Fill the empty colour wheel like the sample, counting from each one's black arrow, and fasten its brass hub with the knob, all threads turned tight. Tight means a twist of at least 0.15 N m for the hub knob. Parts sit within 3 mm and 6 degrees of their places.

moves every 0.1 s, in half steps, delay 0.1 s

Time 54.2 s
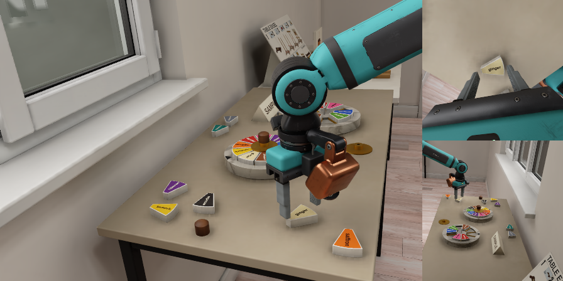C522 R531605412500600500586500551061

R503504499498500499509
R503510499
R502518501
R502520501
R502518501
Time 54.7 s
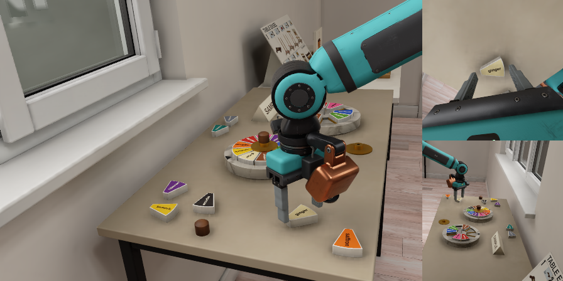C522 R531607412500600500586500551070

R503512499
hold
hold
R500500500
hold
hold
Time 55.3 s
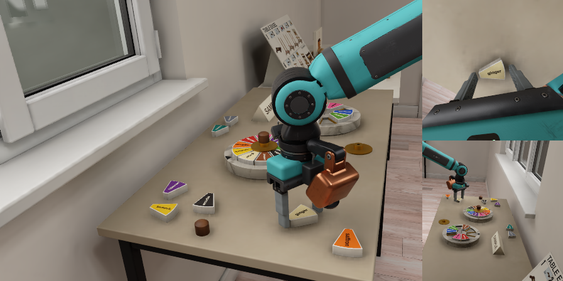C522 R531609412500600500586500551070

hold
R503496499500500500476
hold
hold
R502498501
